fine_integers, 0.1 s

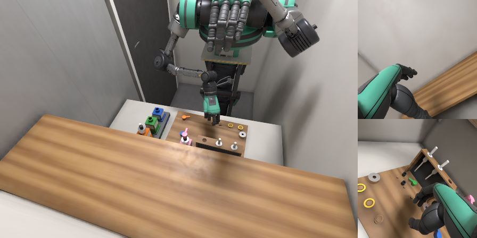R 396 3 114, 1 0 -100, 93 37 0, 34, tips 15 23 125, 24 71 125, 7 71 126, -10 40 66, -21 39 60. L 582 2 624, 50 0 -87, -87 0 -50, 96, tips 15 12 123, 21 -106 124, 4 -106 125, -13 -107 122, -28 -104 102. Base. Camera 980 46 855, -57 -23 -78, -28 96 -8
39579,294,11410,17657,25923,40,3366,1476,2252,12458,2368,7123,12525,652,7111,12578,-974,4005,6585,-2148,3871,5956,58232,170,62438,-19342,19259,-5102,9600,1508,1199,12309,2111,-10565,12424,398,-10618,12530,-1254,-10691,12154,-2813,-10439,10221,0,0,0

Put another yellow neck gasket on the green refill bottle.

37256,4748,9577,15612,27304,7,3365,1490,2251,12461,2364,7101,12522,649,7118,12575,-975,4004,6552,-2112,3876,5904,58230,161,62432,-19342,19263,-5105,9600,1503,1196,12310,2112,-10563,12425,398,-10617,12531,-1257,-10692,12153,-2815,-10438,10222,-3,3,1
